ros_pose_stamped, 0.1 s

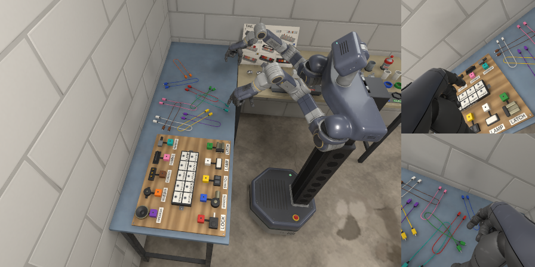R 509 -393 336, 11 18 -98, 97 -25 7, 43, tips 15 5 125, 15 82 126, 6 43 74, -10 40 66, -21 39 60. L 466 46 413, 0 0 -100, -100 0 0, 72, tips 15 12 123, 15 -105 124, 6 -43 75, -10 -40 66, -21 -39 60. Base. Camera 568 920 1289, 6 -61 -79, -99 -10 0
right_pose: {position: {x: 0.5092, y: -0.3934, z: 0.3362}, orientation: {x: -0.784, y: -0.611, z: -0.099, w: 0.035}}
right_gripper: {position: 0.0434}
right_thumb: {thumb_x: 0.0153, thumb_y: 0.0046, thumb_z: 0.1246}
right_index: {index_x: 0.0152, index_y: 0.0825, index_z: 0.1256}
right_middle: {middle_x: 0.0058, middle_y: 0.0434, middle_z: 0.0741}
right_ring: {ring_x: -0.0099, ring_y: 0.0402, ring_z: 0.0660}
right_little: {little_x: -0.0212, little_y: 0.0388, little_z: 0.0598}
left_pose: {position: {x: 0.4665, y: 0.0464, z: 0.4131}, orientation: {x: -0.707, y: 0.707, z: 0.002, w: 0.000}}
left_gripper: {position: 0.0717}
left_thumb: {thumb_x: 0.0151, thumb_y: 0.0123, thumb_z: 0.1230}
left_index: {index_x: 0.0151, index_y: -0.1054, index_z: 0.1237}
left_middle: {middle_x: 0.0063, middle_y: -0.0434, middle_z: 0.0747}
left_ring: {ring_x: -0.0098, ring_y: -0.0401, ring_z: 0.0662}
left_little: {little_x: -0.0209, little_y: -0.0387, little_z: 0.0598}
base: {forward: 0.0000, left: 0.0000, turn_left: 0.000}

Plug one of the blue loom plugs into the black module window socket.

right_pose: {position: {x: 0.5534, y: -0.3725, z: 0.3022}, orientation: {x: -0.823, y: -0.541, z: -0.164, w: 0.055}}
right_gripper: {position: 0.0284}
right_thumb: {thumb_x: 0.0153, thumb_y: 0.0157, thumb_z: 0.1246}
right_index: {index_x: 0.0152, index_y: 0.0710, index_z: 0.1256}
right_middle: {middle_x: 0.0066, middle_y: 0.0430, middle_z: 0.0743}
right_ring: {ring_x: -0.0099, ring_y: 0.0403, ring_z: 0.0666}
right_little: {little_x: -0.0211, little_y: 0.0389, little_z: 0.0598}
left_pose: {position: {x: 0.4660, y: 0.0465, z: 0.4134}, orientation: {x: -0.707, y: 0.707, z: 0.001, w: 0.000}}
left_thumb: {thumb_x: 0.0151, thumb_y: 0.0120, thumb_z: 0.1231}
left_index: {index_x: 0.0150, index_y: -0.1057, index_z: 0.1242}
left_middle: {middle_x: 0.0063, middle_y: -0.0434, middle_z: 0.0746}
left_ring: {ring_x: -0.0097, ring_y: -0.0402, ring_z: 0.0663}
left_little: {little_x: -0.0209, little_y: -0.0384, little_z: 0.0605}
